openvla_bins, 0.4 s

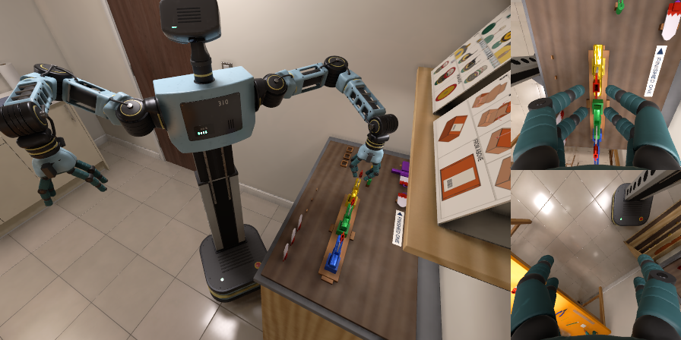R -498 56 651, 3 75 66, 93 -27 25, 112, tips 19 -66 131, 19 66 131, -19 66 131, -19 -66 131. L 422 13 928, -1 74 67, 88 33 -35, 27, tips 19 21 130, 19 -23 130, -19 -20 131, -19 20 131. Base. Camera 1725, -3 -75 -66

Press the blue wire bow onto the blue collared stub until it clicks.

128 128 128 128 128 128 255 128 128 128 128 128 128 128 128 128 128 128 128 87 108 137 128 128 128 59 128 128 129 128 128 128 128 127 128 128 128 128 128 128 128
